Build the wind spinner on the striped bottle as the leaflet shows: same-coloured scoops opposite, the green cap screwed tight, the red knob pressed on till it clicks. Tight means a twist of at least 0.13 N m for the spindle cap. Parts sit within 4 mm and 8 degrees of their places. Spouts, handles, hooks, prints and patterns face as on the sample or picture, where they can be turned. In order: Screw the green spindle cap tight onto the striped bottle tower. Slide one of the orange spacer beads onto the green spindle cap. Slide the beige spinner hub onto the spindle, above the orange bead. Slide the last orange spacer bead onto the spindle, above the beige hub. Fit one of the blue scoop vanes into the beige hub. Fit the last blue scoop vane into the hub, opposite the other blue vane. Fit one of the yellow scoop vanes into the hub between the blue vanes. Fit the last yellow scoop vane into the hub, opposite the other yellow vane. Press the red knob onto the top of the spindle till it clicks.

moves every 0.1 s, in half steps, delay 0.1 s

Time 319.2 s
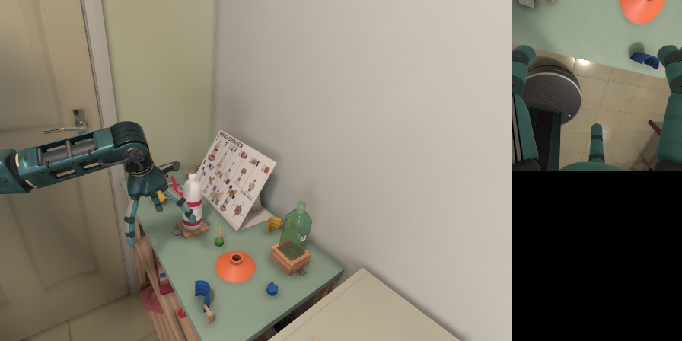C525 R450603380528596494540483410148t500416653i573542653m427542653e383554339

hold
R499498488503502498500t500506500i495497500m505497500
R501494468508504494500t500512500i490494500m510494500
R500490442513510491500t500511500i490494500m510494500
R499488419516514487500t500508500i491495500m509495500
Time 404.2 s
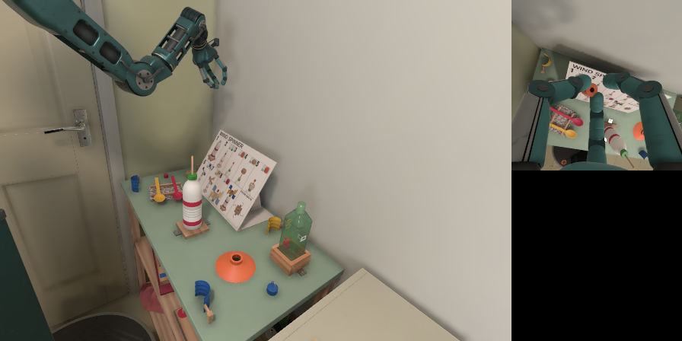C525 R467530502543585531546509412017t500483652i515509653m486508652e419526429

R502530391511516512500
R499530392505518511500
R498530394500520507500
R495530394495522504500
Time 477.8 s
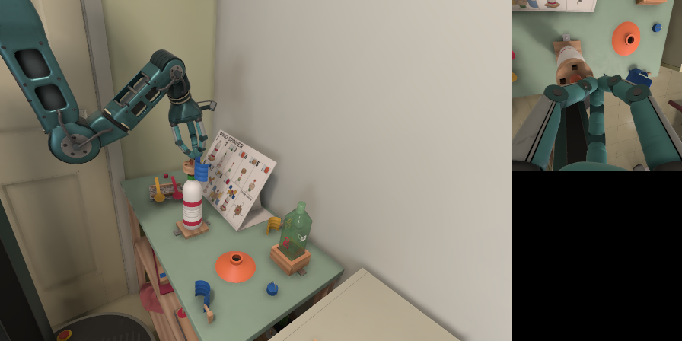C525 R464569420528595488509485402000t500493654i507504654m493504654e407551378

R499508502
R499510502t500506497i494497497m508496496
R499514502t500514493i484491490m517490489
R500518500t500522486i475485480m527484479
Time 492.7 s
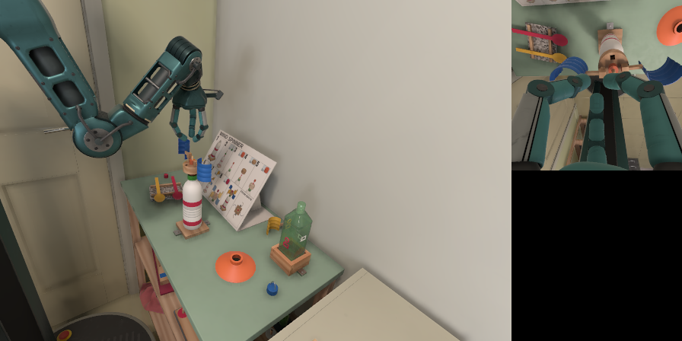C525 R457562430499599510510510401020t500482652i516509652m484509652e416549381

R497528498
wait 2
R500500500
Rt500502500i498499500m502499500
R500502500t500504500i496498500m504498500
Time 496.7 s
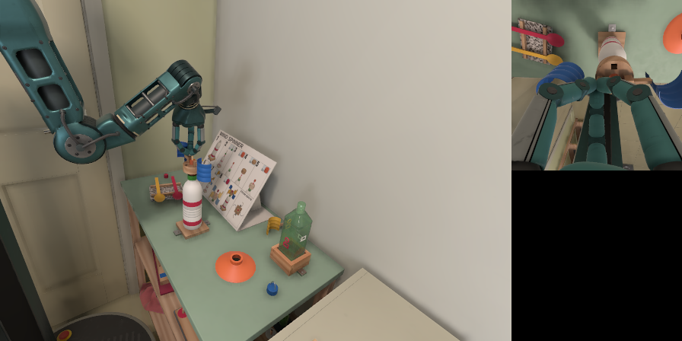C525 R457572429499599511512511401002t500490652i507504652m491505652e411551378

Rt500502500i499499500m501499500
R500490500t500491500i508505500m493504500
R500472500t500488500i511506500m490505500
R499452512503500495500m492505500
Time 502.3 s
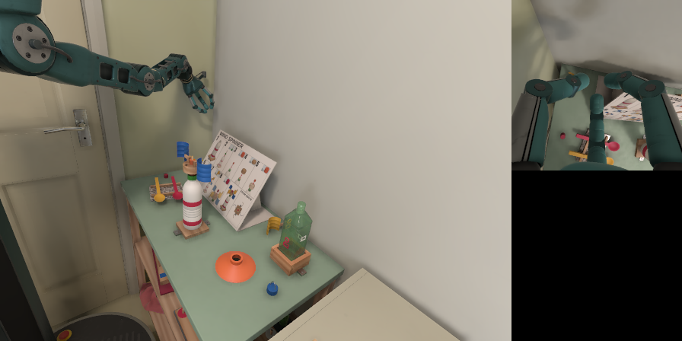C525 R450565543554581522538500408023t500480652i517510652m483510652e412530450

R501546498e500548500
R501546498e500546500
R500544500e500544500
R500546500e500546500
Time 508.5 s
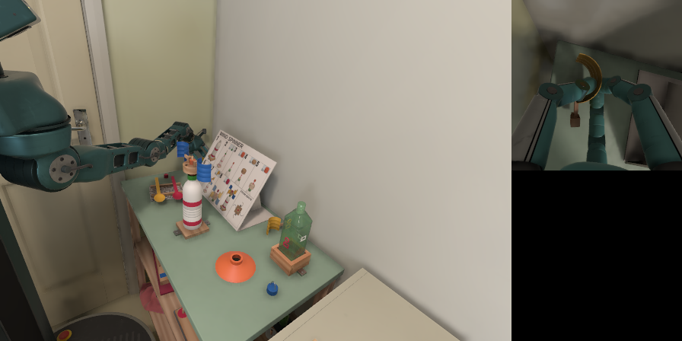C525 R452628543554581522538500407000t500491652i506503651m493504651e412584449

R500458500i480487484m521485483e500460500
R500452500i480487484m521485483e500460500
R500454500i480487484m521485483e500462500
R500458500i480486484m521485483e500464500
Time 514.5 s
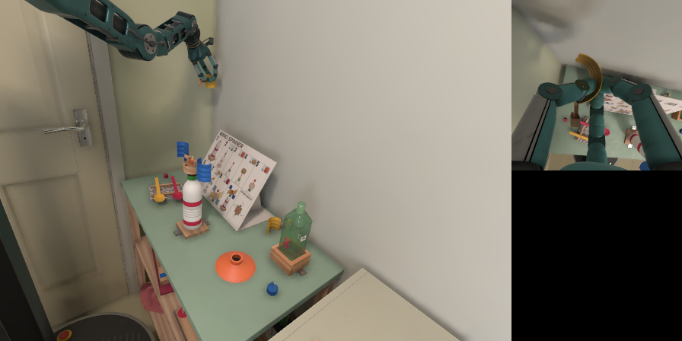C525 R457528533543585532542512410000t500491651i506504651m493504651e419505441

R530518392514486515500t499522485i487485488m516481485
R528520391511490512500t499522485i487485488m516481485
R525522392506494509500t499522485i487485488m516481485
R526526394504498505500i487484488m515481485
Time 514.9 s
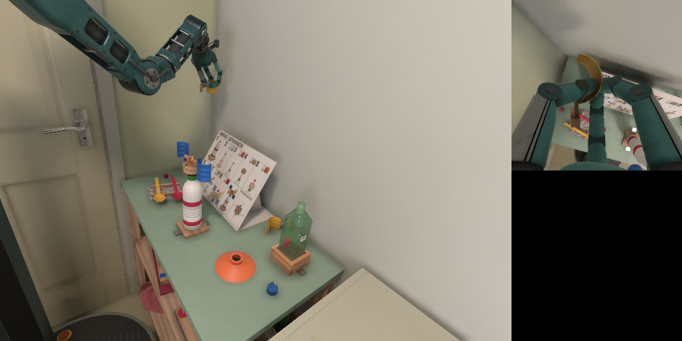C525 R463532511532585542548524415000t500491651i506504651m493504651e425524424

R523528395502500504500i487484488m515481485
R523530395i487484488m515481485
R522530394497502501500t499522485i487484488m515481485
R520530395494502498500t499522485i487484488m515481485
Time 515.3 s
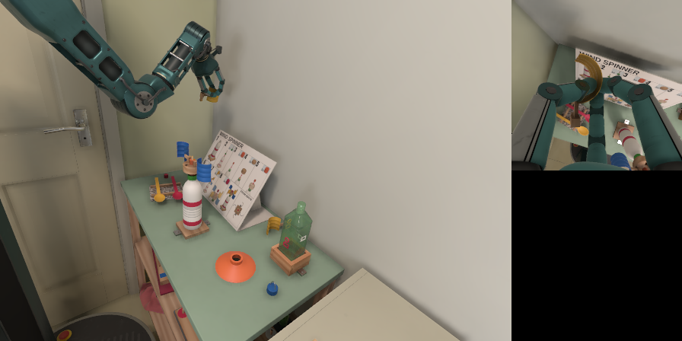C525 R467538489531584543547526416000t500491651i506504651m493504651e426535409

R518530396493504495500i487484488m515481485
R518532396493504495500i487484488m515481485
R518534396492506494500i488484489m515481486
R518534396490506493500i488484489m515480486
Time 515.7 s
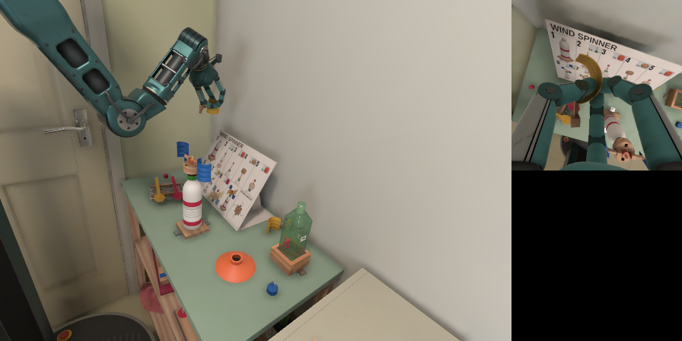C525 R471544467535585539546521414000t500491651i506504651m493504651e422543396

R515534396490508493500i488484489m515480486
R514536398490510490500i488484489m515480486
R513542403489512488500i488484489m515480485
R512546404486512485500i488484489m515480485
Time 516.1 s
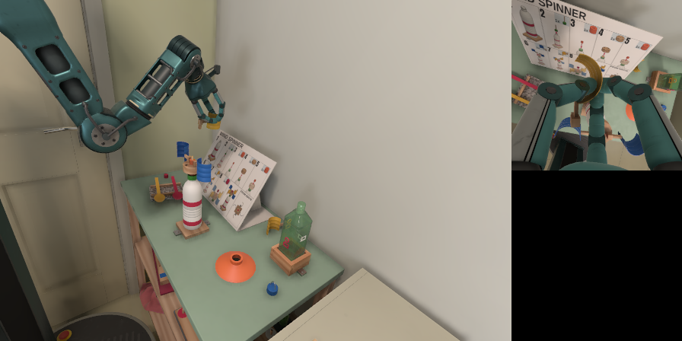C525 R474552446543585531541512410000t500491651i506504651m493504651e415548384

R510552415487512487500i488484489m515480485
R506560431489510488500t499523485i488484489m515480485
R502558458491508492500t499523485i488484489m515480485
R501550481t499523485i488484489m515480485
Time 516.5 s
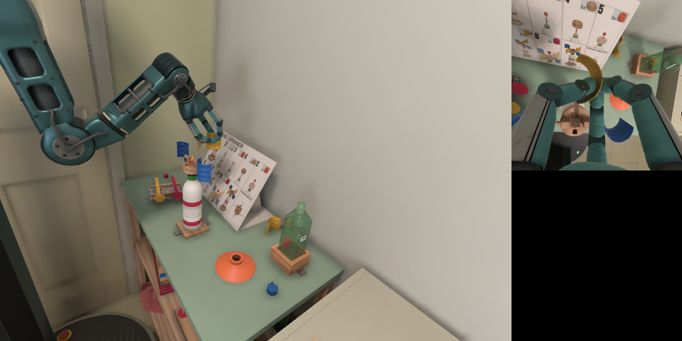C525 R475563431552583521535502407000t500492651i506504651m493504651e404551374

R501532496t499523485i488484489m515480485
R502514501t499523485i489484489m515480485
Rt499523485i489484489m515480485
Rt499523485i489484489m515480486
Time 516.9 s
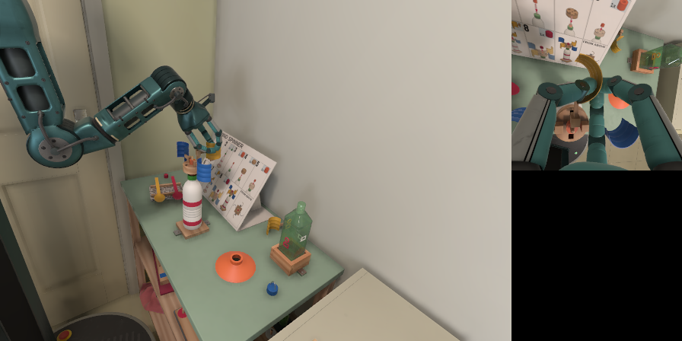C525 R476568431553583520535501406000t500492651i506504651m493504651e401552373

Rt499523485i489484489m515481486
R499502502498500499500t499523485i489483489m515481486
R499504502497500498500t499523485i489483489m515481486
R499506502t499523485i489483489m515481486
R500508500t499523485i489483489m514481486
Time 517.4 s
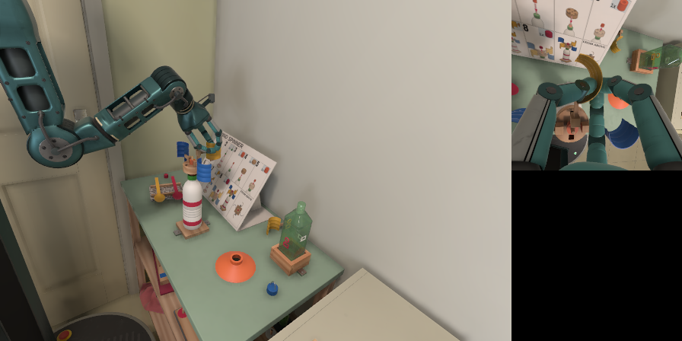C525 R476568431553582519535499406000t500492651i506504651m493504651e401552373

R500508500t499523485i489483489m514481486
R498508499t499523485i489483489m514481486
R500508500t499523485i489483489m514481486
R500510500t499523485i489483489m514481486
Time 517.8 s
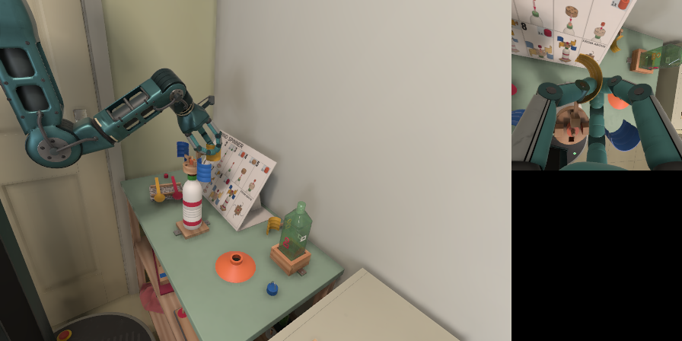C525 R475570431553582519535499406000t500492651i506504651m493504651e400552373

R500508500t499523485i489483489m514481486
R500508500499500497500t499523485i489483489m514481486
R500506500501500496500t499523485i489483489m514481486
R498506499502500494500t499523485i489483489m514481486
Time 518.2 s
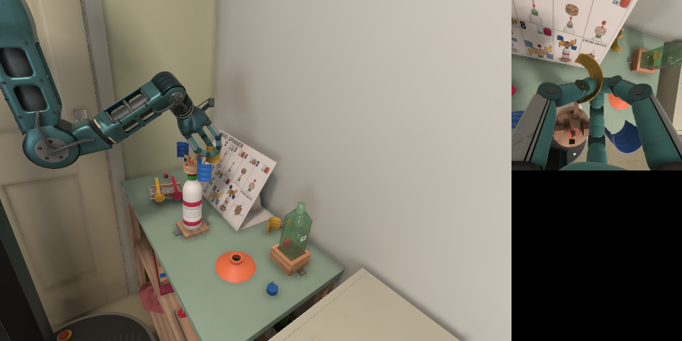C525 R476571431554582519535498406000t500492651i507504651m493504651e399552372

Rt499523485i489483489m514481486
Rt499523485i489482489m514481486
Rt499523485i489482489m514481486
Rt499523485i489482489m514481487
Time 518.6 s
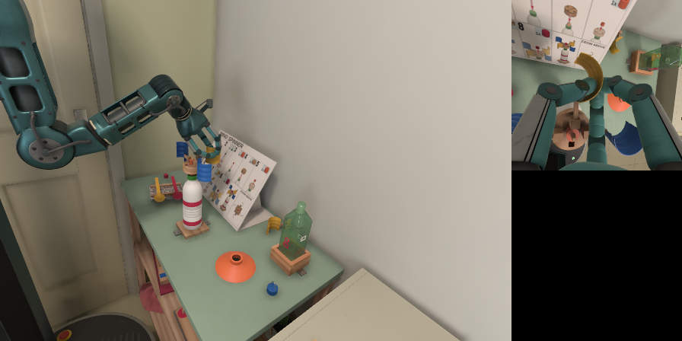C525 R476572431556580520535499406000t500492651i507504651m493504651e398552371

Rt499521487i488487490m515486488
Rt500510494i495493496m506493495
Rt500499500i501500500m499500500
hold
Rt500499500i501501500m499501500
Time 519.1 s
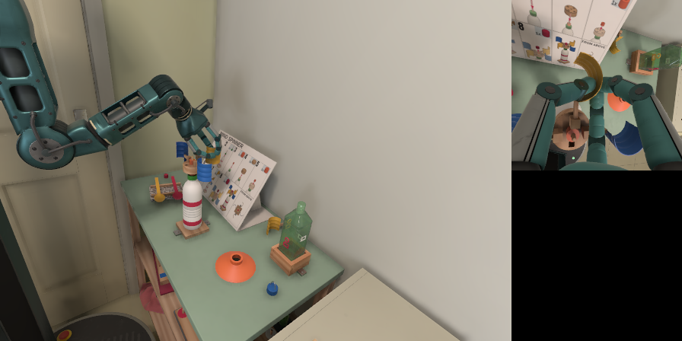C525 R476572431556581519535499406003t500489652i508505652m492505651e398552371

Rt500499500i502501500m498501500
Rt500497499i503502499m496502500
R500486500t500494500i507504500m494504501
R500468500i506503501
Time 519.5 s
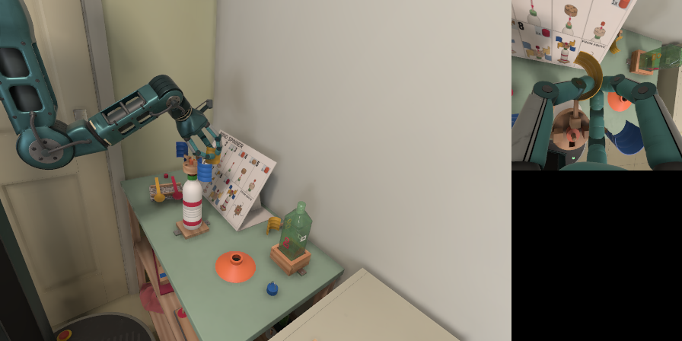C525 R475571431556581519535498406011t500485651i511507651m489507651e398552371

R499446497501504503500m496502501
R494432491503510509500
R491436489503516517500
R486456488503522524500
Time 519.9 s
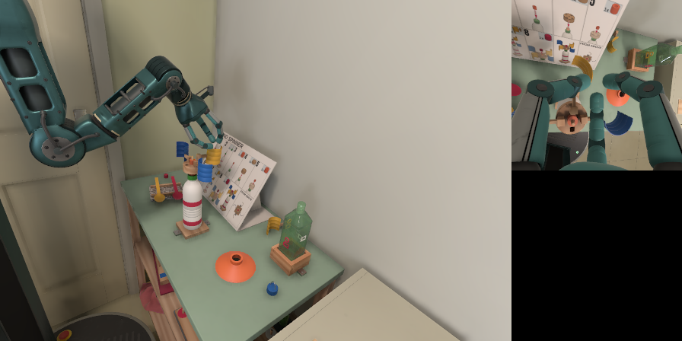C525 R474559429552583518529502404019t500482652i515509652m485509652e404551375

R486476493504526527500
R485488497505526528500
R484496502505526528500
R484502502505526528500
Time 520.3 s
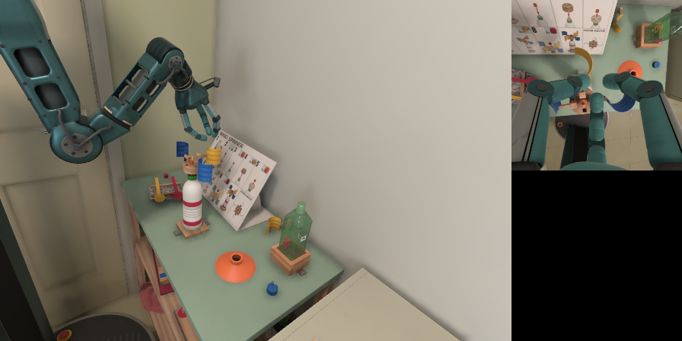C525 R471556428538592512510509401019t500482652i515509652m485509652e410550379

R484504502505524528500
R483504500504524527500
R484506502504526527500
R486510503504526527500
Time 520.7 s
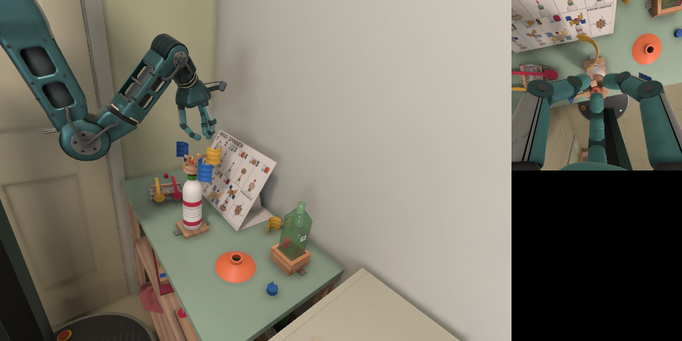C525 R467557428521597510489512401019t500482652i515509652m485509652e413549380

R489516502504524527500
R492524502503522524500
R496532502502518518500
R498536499501512513500
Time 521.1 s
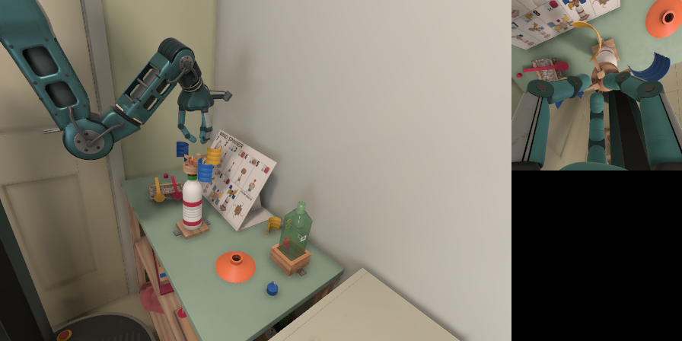C525 R464562429506599510472511405019t500482652i515509652m485509652e413549380

R498528499
hold
R500502500
hold
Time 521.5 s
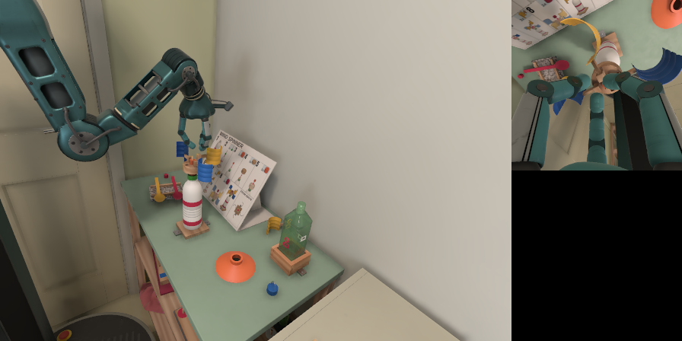C525 R464566429503599510470510405019t500482652i515509652m485509652e412550379

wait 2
R502502501t500503500i497498500m503498500
R502504501t500504500i496498500m504498500
R500506500t500504500i496498500m504498500
R500508500t500504500i496498500m504498500
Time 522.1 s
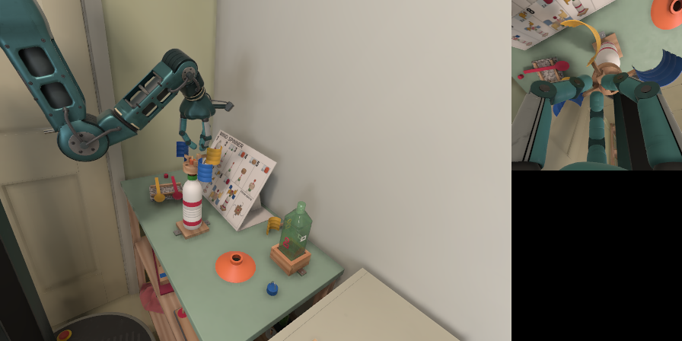C525 R464566429504599510470510405011t500486652i512507652m488507652e411550379

R500508500t500504500i496498500m504498500
R502508501t500504500i496498500m504498500
R502508501t500504500i496497500m504497500
R500508500t500504500i495497500m504497500
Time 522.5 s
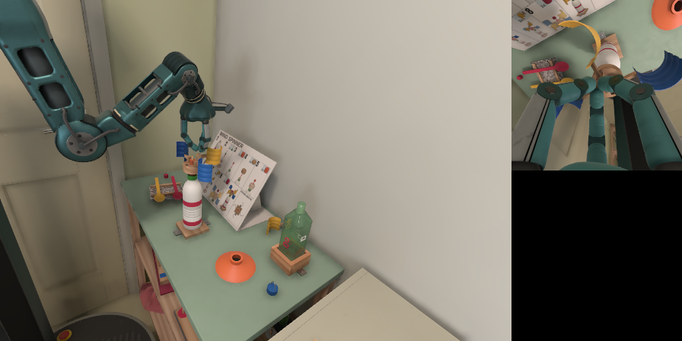C525 R465568429504599510470510405002t500491652i508505653m492505653e411550379

R500508500t500504500m504498500
R500506500t500502499i496498498m504498498
R499508497t500505498i493496496m507496496
R498510496
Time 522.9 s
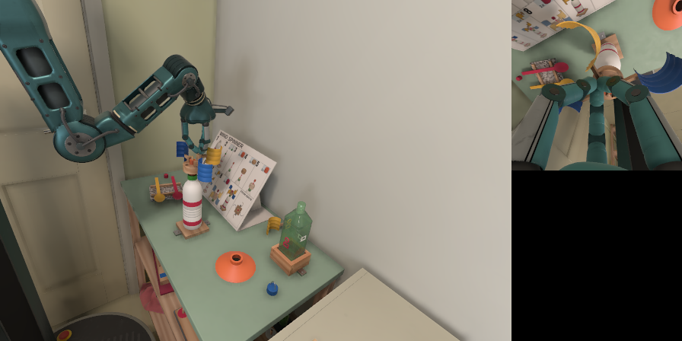C525 R465569429504599510470511405000t500492653i507504653m493504653e410550378

R498512496
R498516499
R500516500
R502516501
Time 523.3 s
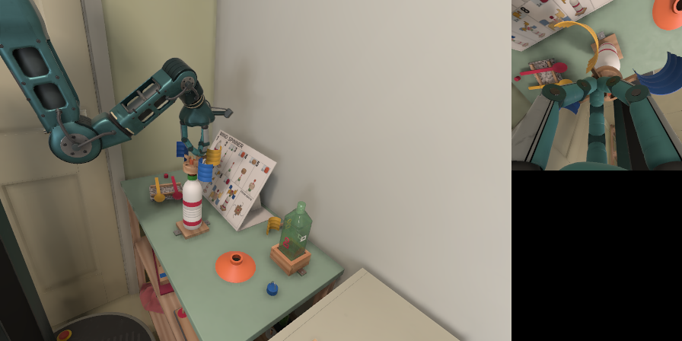C525 R464571429504599510470511405000t500492653i507504653m494504653e409550377

R502520501
R500522500
R498524499
R498530499i495497497m505497497
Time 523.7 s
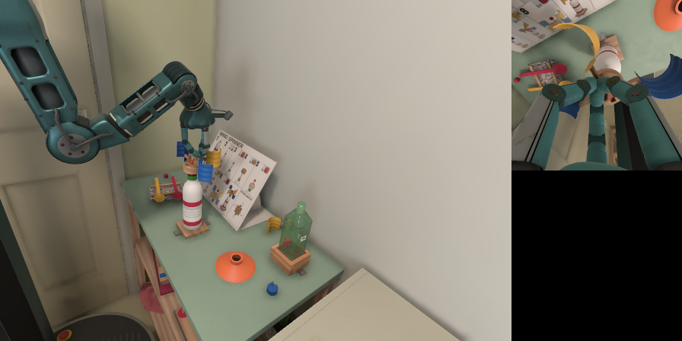C525 R465573429505599511470512405000t500492653i506504653m494504652e408550377

R498534499
R500534500t500504498
R500534500i495497498
Rm504497499
Ri496498499
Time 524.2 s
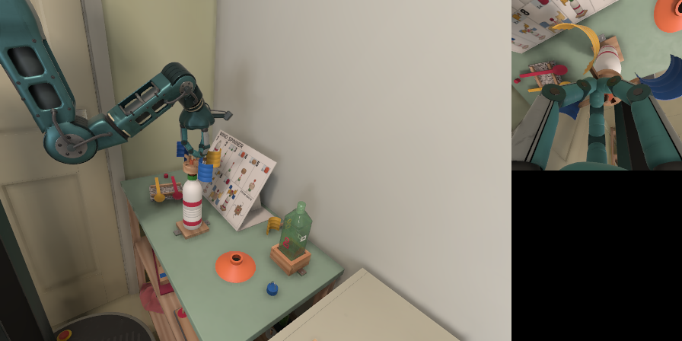C525 R465573429505599511470512405000t500492653i506504651m494503651e408551377

R498532499
R498522499t500503498m504498499
R498510499
R498500499m503498499
R499494497i497498498
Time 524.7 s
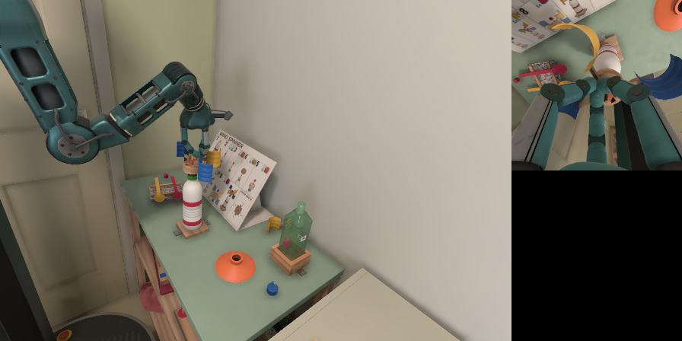C525 R465573429504599510470511405000t500492652i506504652m494504652e408551377

R499492497m503498498
R498494499
hold
hold
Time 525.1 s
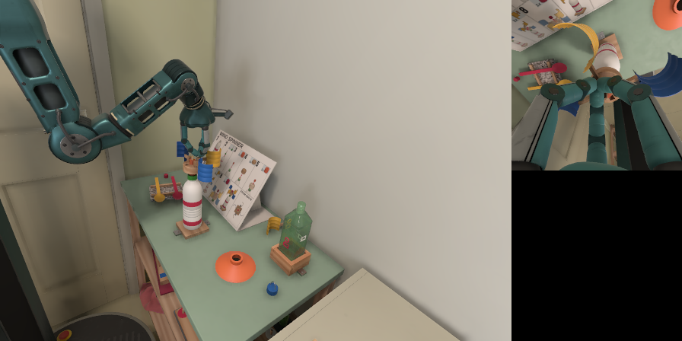C525 R464572428504599510470510405000t500492652i507504652m493504652e409550377

R502482501
R503462499501500498500t500500499i500500499m500500499
R513450499507500490500t500493500i507504500m493504500
R524452497511500481500t500489500i511507500m489507500
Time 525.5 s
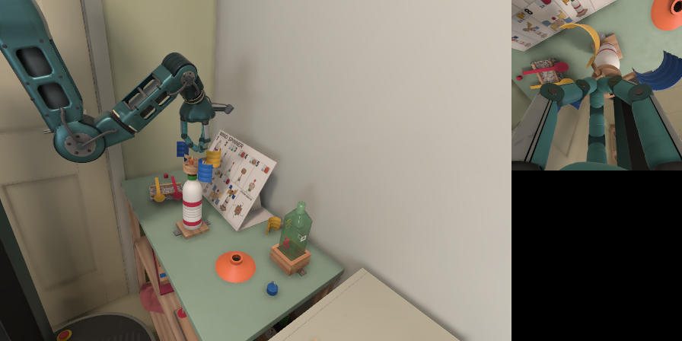C525 R466565429506599512470513406003t500490652i509505652m491505652e411550379

R537466496514498473500t500490501
R548482494514498469500
R565498493514498466500t500498500i502501501
R578508495511498466500m500500501
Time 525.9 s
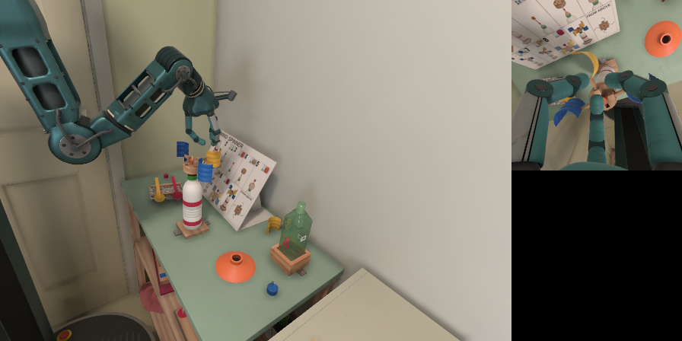C525 R476560428527594521476528407025t500480653i518510652m482510652e409551376

R588526499507496471500
R595538502506494477500
R600544505504494483500i499499500
R599548507506494487500
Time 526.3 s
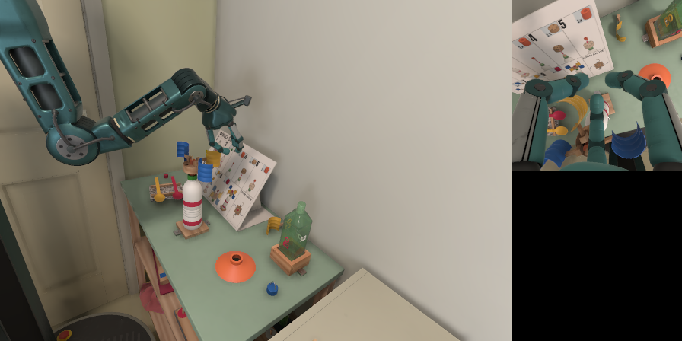C525 R498568428542587527485536408024t500480652i518510653m482510653e413550376

R596550508507492493500t500501500m501499500
R596552505509490497500
R593548503514486500500
R584544501519486504500
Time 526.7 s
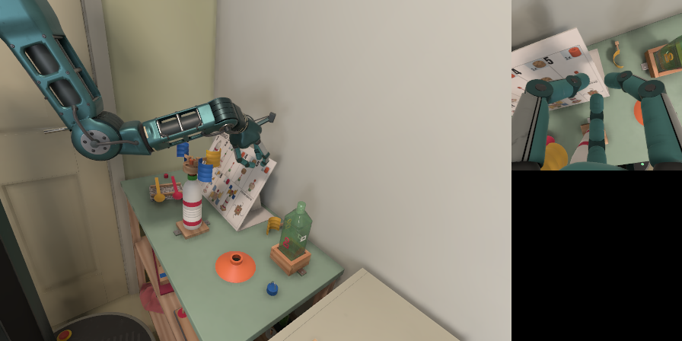C525 R515577430541584536492542410022t500481652i517510653m483510653e427545377

R568532500518488505500
R549522499514490505500
R524512500
R506504499
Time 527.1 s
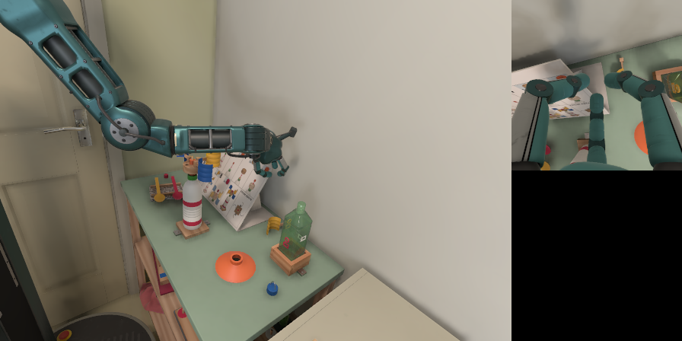C525 R526582430536581547496551414022t500481652i517510653m483510653e440538377

R497500501500500500500
hold
hold
R500508500e500508500
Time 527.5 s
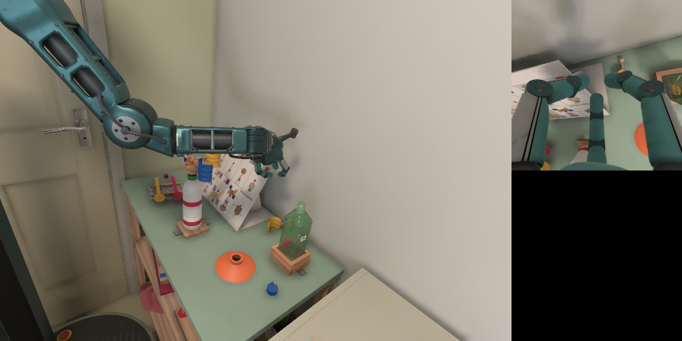C525 R526582430536581547496551414022t500481652i517510653m483510653e440538377

R500520500e500518500
R500532500e500532500
R500542500e500540500
R500552500e500544500
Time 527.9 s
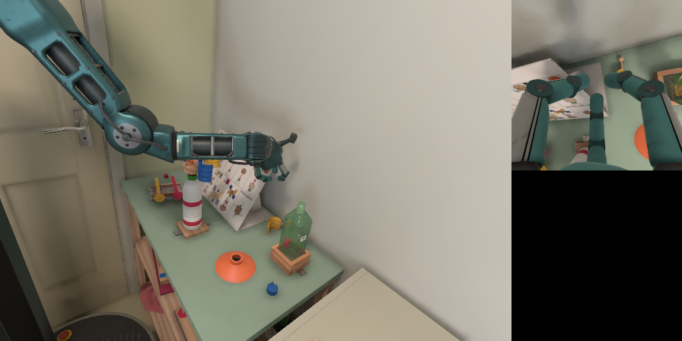C525 R526589430536581547496551414022t500481652i517510653m483510653e440544377

R500552500e500544500
R500550500e500544500
R500544500e500544500
R500544500e500544500
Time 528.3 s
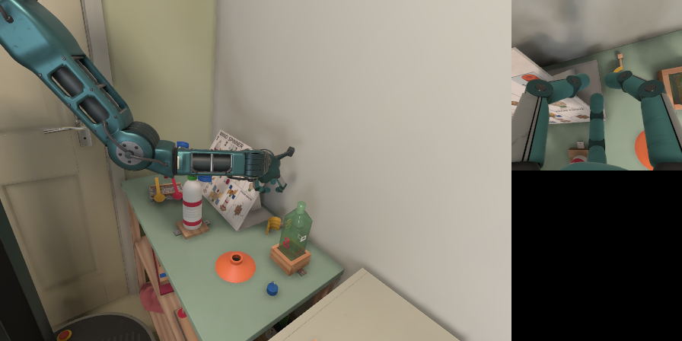C525 R526599430535581547496551414022t500481652i517510653m483510653e440553377

R500542500e500544500
R500544500e500544500
R500542500e500544500
R500542500e500544500
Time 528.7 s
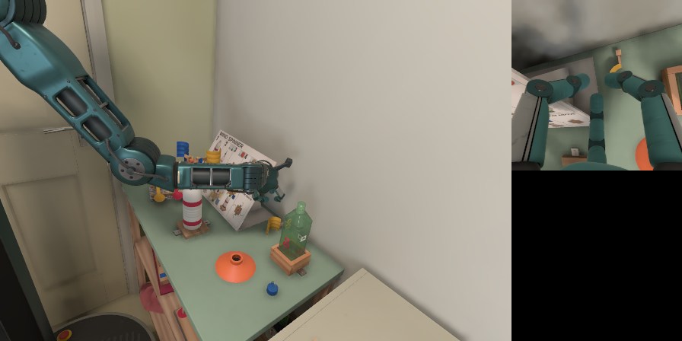C525 R526608430536581547496551414022t500481652i517510653m483510653e440562377

R500542500e500544500
R500542500e500544500
R500544500e500544500
R500542500e500544500
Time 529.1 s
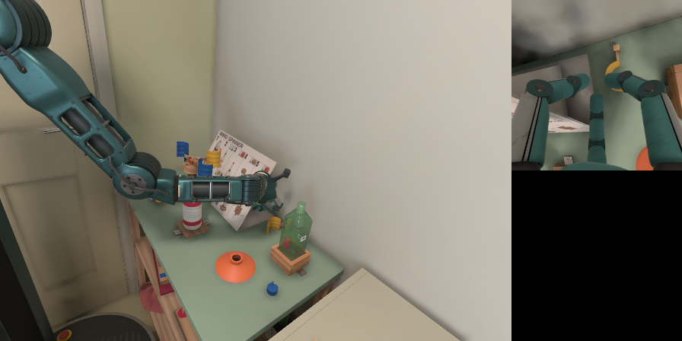C525 R526617430536581547496551414022t500481652i517510653m483510653e440571377

R500536500e498544499
R500524500e498538499
hold
hold
